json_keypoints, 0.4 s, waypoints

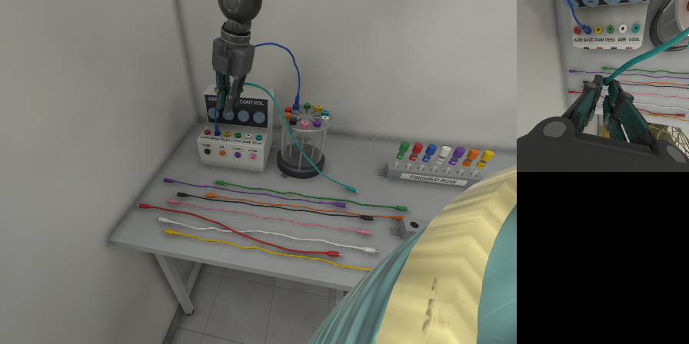R 747 45 312, 16 16 -97, -67 -71 -23, 12. Base. Camera 134 133 602, 73 -20 -66, -27 -96 -1
{"arm": {"points": [727.6, 25.0, 429.3, 757.7, 56.2, 316.2, 736.1, 33.2, 308.8]}, "base": [0.0, 0.0, 0.000]}

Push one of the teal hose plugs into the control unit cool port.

{"arm": {"points": [735.8, 1.9, 441.5, 772.3, 4.5, 326.8, 761.2, -12.5, 324.7]}}
